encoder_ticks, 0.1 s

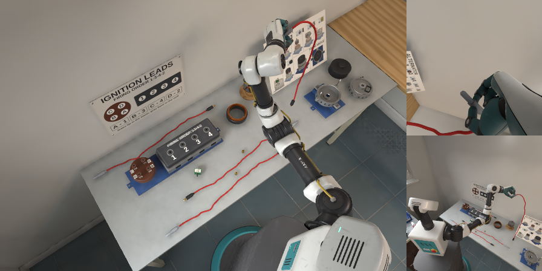R joints 64 39 88 -36 -96 -46, 370 -646 607, -44 -82 -36, 86 -50 10, 0, tips 18 34 106, 19 53 109, 7 45 63, -10 43 56, -22 42 51. Torso joints 450. Base. Camera 275 155 1374, 20 -38 -90, -89 -46 -1
2780,2496,3051,1641,956,1527,0,18,34,106,19,53,109,7,45,63,-10,43,56,-22,42,51,450,0,0,2048

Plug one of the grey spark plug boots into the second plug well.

2727,2490,3052,1649,973,1572,0,19,50,96,24,32,93,7,45,63,-10,44,56,-21,42,51,450,0,0,2048
